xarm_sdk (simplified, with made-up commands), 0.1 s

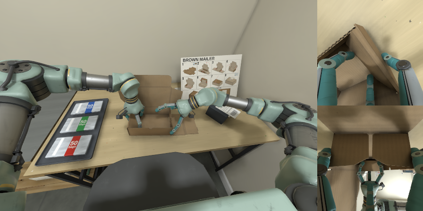R 460 -94 79, 10 81 -58, -82 40 41, 142, tips 0 -95 139, 83 47 138, -51 30 151. L 482 65 46, 0 1 -100, 18 98 1, 70, tips 0 39 152, 43 -25 146, -35 -20 144. Base. Camera 107 -12 531, 69 -9 -72, -13 -99 0
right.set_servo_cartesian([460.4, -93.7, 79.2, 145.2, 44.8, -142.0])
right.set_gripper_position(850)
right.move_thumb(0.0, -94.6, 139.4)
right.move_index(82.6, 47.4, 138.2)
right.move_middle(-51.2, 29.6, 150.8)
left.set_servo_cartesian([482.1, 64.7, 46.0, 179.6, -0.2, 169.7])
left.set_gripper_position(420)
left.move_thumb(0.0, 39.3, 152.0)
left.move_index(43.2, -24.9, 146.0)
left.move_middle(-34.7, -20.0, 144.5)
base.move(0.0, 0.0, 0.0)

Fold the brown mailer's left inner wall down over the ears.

right.set_servo_cartesian([459.7, -89.5, 79.2, 144.5, 45.2, -142.2])
right.move_thumb(-1.0, -87.0, 143.0)
right.move_index(74.8, 40.4, 143.4)
right.move_middle(-59.1, 33.8, 149.2)
left.set_servo_cartesian([482.1, 60.7, 49.0, 180.1, 0.0, 169.5])
left.set_gripper_position(327)
left.move_thumb(0.0, 28.0, 150.2)
left.move_index(43.2, -25.0, 146.1)
left.move_middle(-34.5, -20.5, 144.5)
base.move(0.0, -0.1, 0.0)
